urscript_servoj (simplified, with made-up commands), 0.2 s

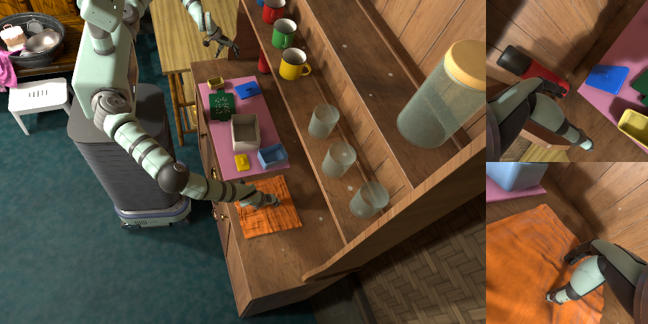R joints 69 69 -100 67 117 -20 -1, 575 -436 12, 1 0 -100, 99 16 1, 59, tips 13 3 105, 18 75 106, 4 75 105. L joints 82 86 -91 125 67 -62 92, 459 281 145, 1 0 -100, -100 0 -1, 81, tips 13 10 103, 18 -89 104, 3 -90 105. Torso joints 318. Base. Camera 344 -936 1234, 11 50 -86, 99 -9 7
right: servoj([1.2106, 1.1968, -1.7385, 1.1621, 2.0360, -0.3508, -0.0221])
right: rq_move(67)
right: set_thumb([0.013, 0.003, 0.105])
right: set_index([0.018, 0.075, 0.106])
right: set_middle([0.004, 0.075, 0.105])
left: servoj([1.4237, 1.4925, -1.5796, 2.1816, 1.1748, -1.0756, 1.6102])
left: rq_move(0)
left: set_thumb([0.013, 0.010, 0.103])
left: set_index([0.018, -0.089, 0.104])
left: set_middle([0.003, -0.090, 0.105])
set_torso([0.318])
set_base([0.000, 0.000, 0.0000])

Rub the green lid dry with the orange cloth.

right: servoj([1.2080, 1.1954, -1.7377, 1.1611, 2.0397, -0.3570, -0.0231])
right: rq_move(93)
right: set_thumb([0.013, 0.007, 0.105])
right: set_index([0.018, 0.071, 0.106])
right: set_middle([0.004, 0.070, 0.105])
left: servoj([1.4255, 1.4921, -1.5792, 2.1823, 1.1766, -1.0778, 1.6109])
